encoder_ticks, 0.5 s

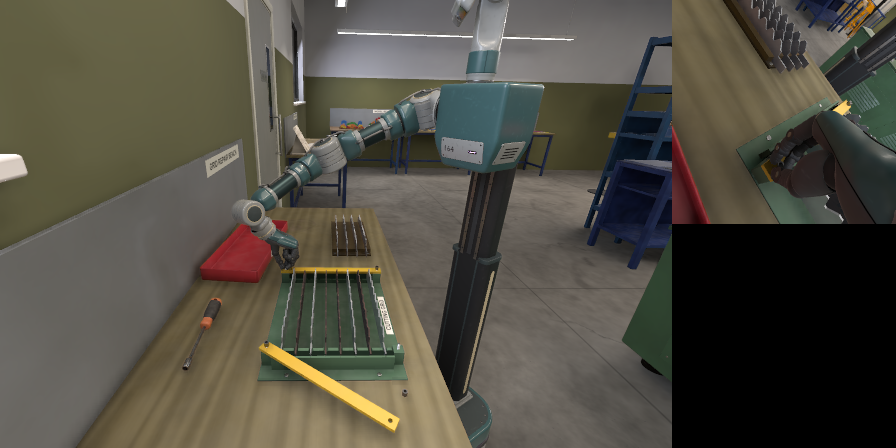R joints 63 25 -84 41 89 -102 -163, 535 -238 61, 2 0 -100, -100 2 -2, 0, tips 15 40 125, 25 54 125, 6 53 125, -11 42 56, -22 42 51. Torso joints 878. Base. Camera 843 574 553, -48 -79 -38, -86 51 2
2767,2331,1092,2510,3057,883,196,0,15,40,125,25,54,125,6,53,125,-11,42,56,-22,42,51,878,0,0,2048

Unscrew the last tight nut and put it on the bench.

2768,2327,1089,2511,3048,875,189,3,15,37,125,25,57,125,6,56,125,-10,41,56,-22,42,51,879,0,0,2048
